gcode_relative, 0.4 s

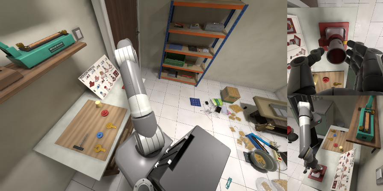R 657 -361 987, 0 0 -100, -92 -40 0, 69, tips 0 -46 176, 30 44 178, 0 46 178, -30 43 177. Base. Camera -7 103 1628, 44 -43 -79, -71 -71 0

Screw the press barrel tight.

G91 G1 X-2.1 Y2.5 Z0.2 A-0.1 B-0.1 C44.8 S68.1
M100 (ring) 0.0 1.1 0.0
